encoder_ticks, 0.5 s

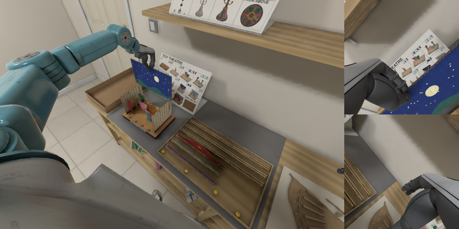R joints 10 26 14 133 31 -105 8, 395 -340 1074, 0 0 -100, 100 0 0, 96, tips 15 -12 123, 21 106 124, 4 106 125. L joints 76 57 -69 67 79 -49 -2, 619 443 1104, 10 1 -99, -98 16 -10, 0, tips 15 -39 123, 21 -53 125, 5 -53 125. Torso joints 427. Base. Head 28 49. Camera 102 37 1481, 58 31 -76, 47 -88 0
2164,2346,2213,3566,2399,855,2142,96,15,-12,123,21,106,124,4,106,125,2911,2700,1261,2806,2947,1487,2022,0,15,-39,123,21,-53,125,5,-53,125,427,0,0,2048,2369,2608

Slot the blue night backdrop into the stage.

2165,2346,2213,3566,2399,854,2143,96,15,-12,123,21,106,124,4,106,125,2859,2698,1244,2808,2926,1560,2042,0,17,-54,118,20,-42,121,4,-48,122,427,0,0,2048,2369,2608
